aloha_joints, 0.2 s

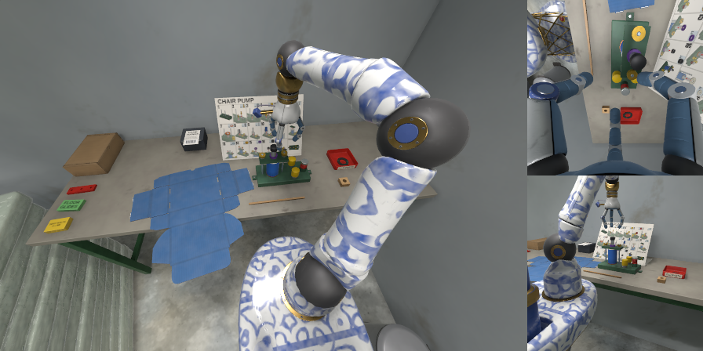R joints -123 -25 -105 90 -25 84 50, 487 -14 270, 1 -1 -100, 86 -50 2, 69, tips 0 -43 146, 37 21 146, -37 21 146. Torso joints 480. Base. Head -10 51. Camera 15 138 679, 61 -11 -78, -17 -99 0
[-2.148, -0.438, -1.826, 1.565, -0.436, 1.458, 0.872, 0.49, 0.000, -0.043, 0.146, 0.037, 0.021, 0.146, -0.037, 0.021, 0.146, 0.480, 0.000, 0.000, 0.000, -0.171, 0.897]

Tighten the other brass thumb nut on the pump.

[-2.033, -0.386, -1.701, 1.630, -0.389, 1.464, 0.727, 0.49, 0.000, -0.043, 0.146, 0.037, 0.021, 0.146, -0.037, 0.022, 0.146, 0.480, 0.000, 0.000, 0.000, -0.173, 0.894]
